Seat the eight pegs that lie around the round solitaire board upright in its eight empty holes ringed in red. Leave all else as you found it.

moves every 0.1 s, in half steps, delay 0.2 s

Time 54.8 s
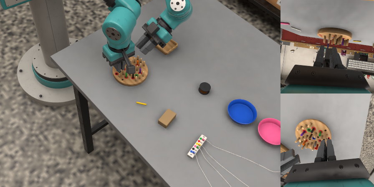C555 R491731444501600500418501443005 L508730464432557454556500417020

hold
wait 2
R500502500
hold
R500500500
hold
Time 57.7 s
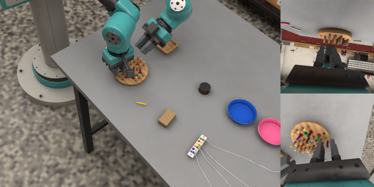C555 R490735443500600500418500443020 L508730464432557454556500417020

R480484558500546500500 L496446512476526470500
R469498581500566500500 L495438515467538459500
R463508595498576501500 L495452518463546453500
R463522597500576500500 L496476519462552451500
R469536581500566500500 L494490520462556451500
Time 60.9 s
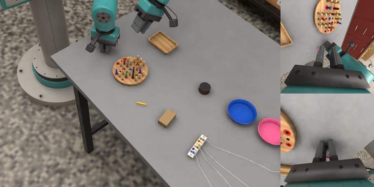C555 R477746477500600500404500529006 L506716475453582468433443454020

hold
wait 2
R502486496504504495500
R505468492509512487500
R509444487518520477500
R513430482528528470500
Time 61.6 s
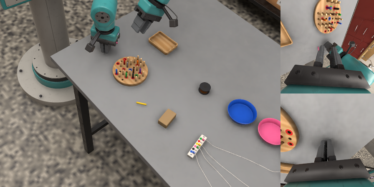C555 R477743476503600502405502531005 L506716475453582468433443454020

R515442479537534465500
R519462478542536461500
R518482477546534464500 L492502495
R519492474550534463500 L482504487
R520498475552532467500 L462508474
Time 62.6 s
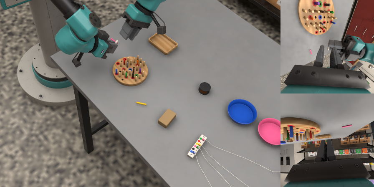C555 R486729466565561545442502581005 L494718467453582468432443454020

hold
R500500500503502501500 L499500498
hold
R500502500502500499500
hold
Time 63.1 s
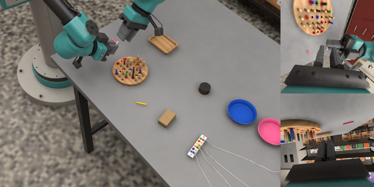C555 R486729465567558546444500583005 L493719467453582468432443454020

hold
L492514495504500495500
L484526489506502491500
L482526487507502493500
L490516492504500495500
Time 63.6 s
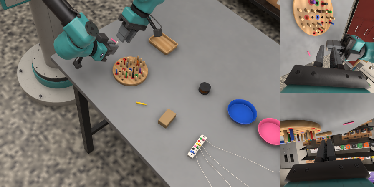C555 R486729465567557547443500582005 L491722466455584470430446453020

L495510496
L497504499
hold
L500500500500500500480
hold
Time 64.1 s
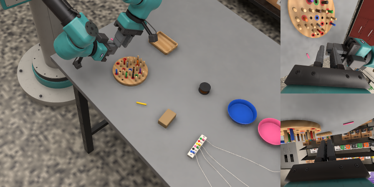C555 R486729465567557547443500582005 L490724464457586472429448452020

hold
hold
hold
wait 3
R500500500500500500515
hold
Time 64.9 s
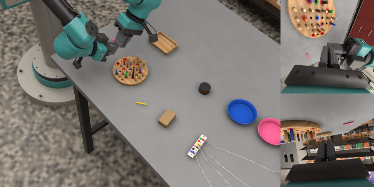C555 R486729465567557546443500582005 L490724464457586472429448452005

hold
hold
R493496493
R480490477 L502498496502500496500
R465490453 L506498487507500488500
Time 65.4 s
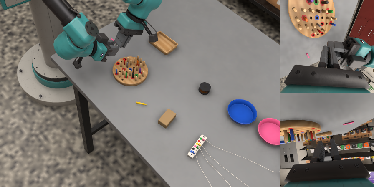C555 R486729465567557547443500582020 L490724464457586472429448452005

R454498432 L510498475515500479500
R449504421 L515498460523500466500
R449506416 L520498447530500455500
R456506428 L520510447530500455500
R470506450 L519532455523498462500
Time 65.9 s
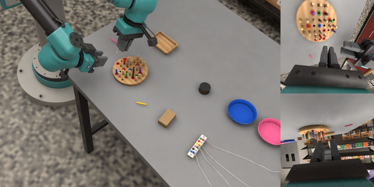C555 R475728449567557546443500582020 L493723458474595484421470446005

R487502475 L513546468516498473500
R495502492 L504542483507500486500
L501528494
L502514499
L500508500502500499500
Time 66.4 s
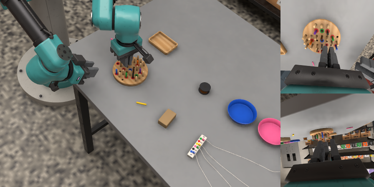C555 R470729440567557547443500582020 L497731449500600500418499443005

hold
hold
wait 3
L500502500
L503506501
L503510501
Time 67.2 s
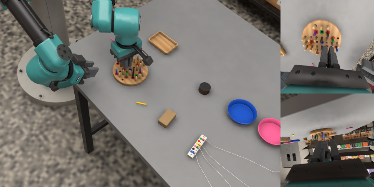C555 R470729440567557546443500582020 L497733449500600500418500443005

L501508502
L500506500
L500506500
L500506500
L500506500
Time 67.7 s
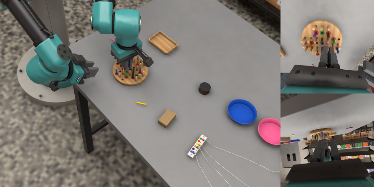C555 R470729440567557546443500582020 L497734449500600500418500443005

hold
hold
hold
L500500500500500500515
hold
hold
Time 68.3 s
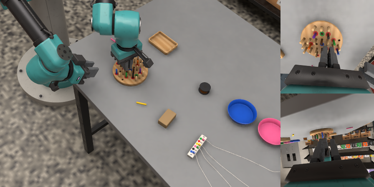C555 R470729440567557547443500582020 L497736449500600500418500443005

hold
hold
hold
R502484503492494498500 L497490514500498500500
R506468510481486493500 L492482531500494500500
R513450520465474487500 L484482560500488500500
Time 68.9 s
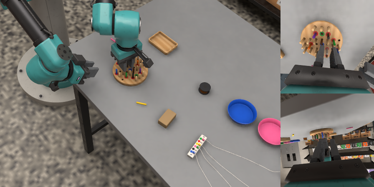C555 R470729440567557546443500582020 L497736449500600500418500443020

R519444526452462483500 L478496588500484500500
R524454534440450481500 L473502607500482500500
R525478536437442479500 L471514614501480502500
R525494536439440479500 L474532600501482502500
R526498538439438479500 L481548581501484502500
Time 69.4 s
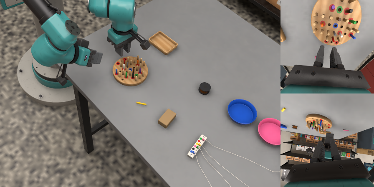C555 R474717447561567542423539550020 L491734471501600500426500433020

R526500538442436483500 L488540548500490500500
R524500537444436483500 L495524525
R519500530456446487500 L498510508
R515500524467458493500 L499502503
R510500512481476496500
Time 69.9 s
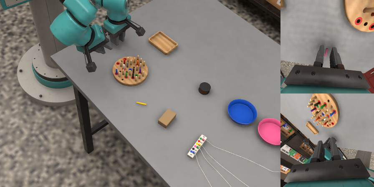C555 R481717457551579535425560474020 L487743486500600500433500426020

R503500505492490498500
R501500502497496499500
hold
hold
hold
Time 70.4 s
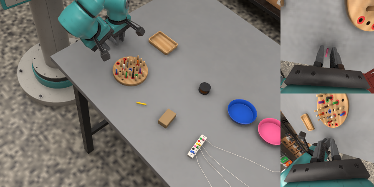C555 R483717459547582533433557454020 L487743486500600500433500426020

L499510498
L501518497
L501518497
L501510497
L499504498
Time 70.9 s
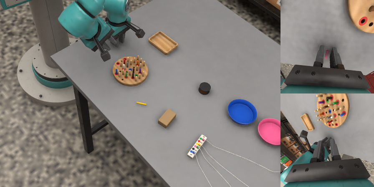C555 R483717459547582533432558454020 L487745486500600500433500426020

L500502500
hold
L500500500500500500480
hold
hold
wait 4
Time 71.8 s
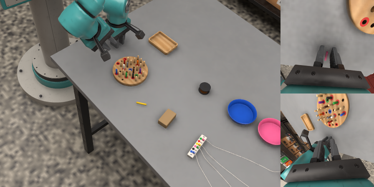C555 R483717459547582533432558454020 L487746486500600500432500426017

hold
hold
hold
L501486497498492504500
L503468493493482512500
L505442485490468521500
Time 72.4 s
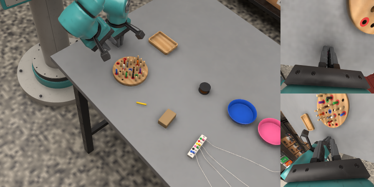C555 R483717459547582533432558454020 L487746486500600500433500426005

L508430479486454530500
L508438476485444540500
L510460475490440547500
L511482472493440552500
L511496472496444553500
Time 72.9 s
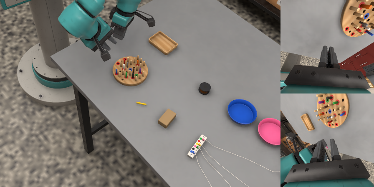C555 R483717459547582533432558454020 L489730480473595482477476406005

L510502475499446555500
L510502475503448560500
L512502474507450562500
R501500502 L510502475509458558500
R513502509 L509502480510468548500
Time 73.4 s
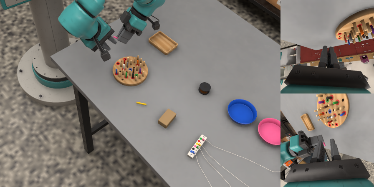C555 R483717459547582533432558454020 L492730473443573461538481409005

R522506517 L506502487508478538500
R526506519 L503502493504488521500
R521504515 L501502497501496509500
R515502509
R508500505
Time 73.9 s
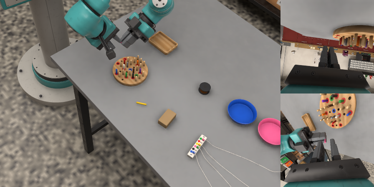C555 R487718462547582533432557454020 L493730469433558453556499417005

hold
R501500502
hold
hold
hold
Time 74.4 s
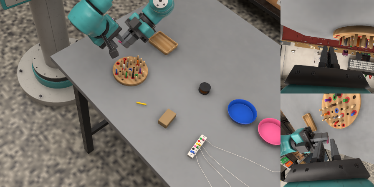C555 R489718463547582533432558454020 L493730469432557453556500417005

R507512503
R514524507501500497500
R515524509
R510516505
R506506501500502500500
R501502502
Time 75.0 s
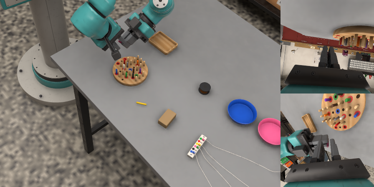C555 R491722465548581533433558454020 L493730469432557453556500417005

hold
R500500500500500500480
hold
hold
hold
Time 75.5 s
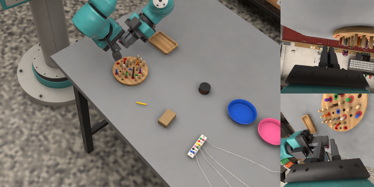C555 R492723465549581532433558455014 L493730469432557453556500417005

hold
hold
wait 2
L500500500500500500515
hold
hold
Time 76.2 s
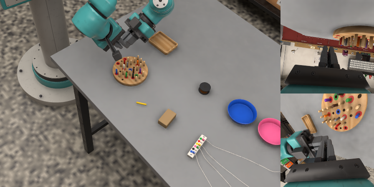C555 R492723465549581533433558455005 L493730469432557453556500417005

hold
L510496505
R501500497498500504500 L527492513
R500498493493500512500 L549494521
R500496486485500521500 L568500528
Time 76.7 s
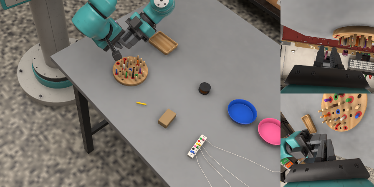C555 R492723465548581532432558455005 L494729470432557453556500417020

R499496479477498534500 L568504525
R499496472468498547500 L548506517
R500504469465500549500 L527506509
R501518471469500544500 L509502504
R499536477477500534500 L503500501
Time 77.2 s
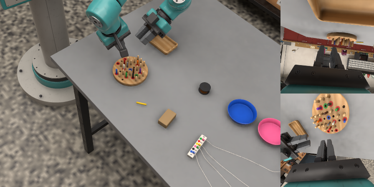C555 R491722459518598513419522445005 L509730476432557453556500417020

R499550487484500520500
R500546496490500511500 L500500500
R500526500
R502508499
hold
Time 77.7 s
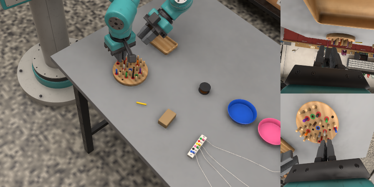C555 R491732456500600500417500443005 L510730476432557453556500417020

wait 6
R498502501
R498506501
R498508501
R500510500
R500508500
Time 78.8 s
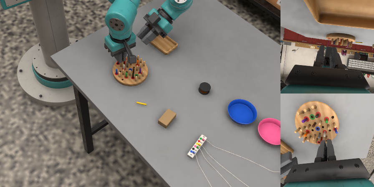C555 R491733456500600500417500444005 L510730476432557453556500417020

R500508500
R500506500
R500508500
hold
hold
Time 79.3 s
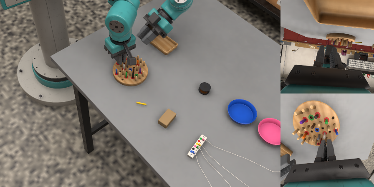C555 R491735456500600500417500444005 L510730476432557453556500417020

hold
R500500500500500500515
hold
hold
hold
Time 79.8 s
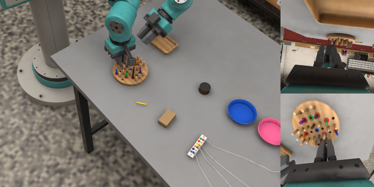C555 R491735456500600500417500444011 L510730476432557453556500417020

hold
hold
R506486487497506499530 L500486500496506493500
R514472470490514499500 L501468502488514484500
R527470442483526499500 L502444503476526470500
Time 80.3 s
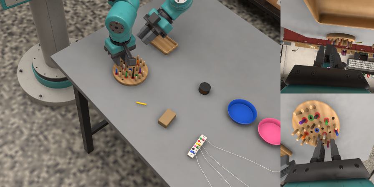C555 R491735455500600500417500444020 L510730476432557454556499417020

R541480419476536499500 L502434503467538459500
R548490401469546496500 L503444505462550451500
R551500394467548493500 L503468505461556449500
R545514400469544492500 L503486505464554454500
R541526415473538491500 L502496506469548458500
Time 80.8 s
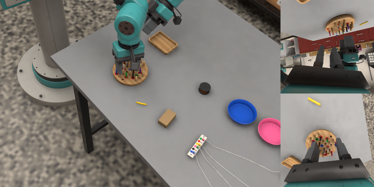C555 R501729436499598480404493473050 L510716477439567458519461410020

R535534428476532492500 L502500506471548462500
R527540445480524491500 L503500505475548464500
R521542455484518494500 L503502505475548464500
R512532471490512495500 L502500503477546467500
R507520488 L502500503479542471500
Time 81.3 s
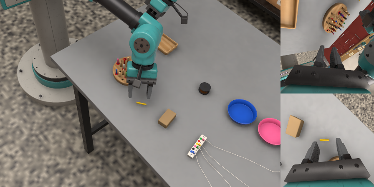C555 R510737416497592461400498504050 L511715479447577464461441430020

R504502495 L499500503487530480500
L501502502494514490500
R502502499 L500500500498506497500
hold
hold
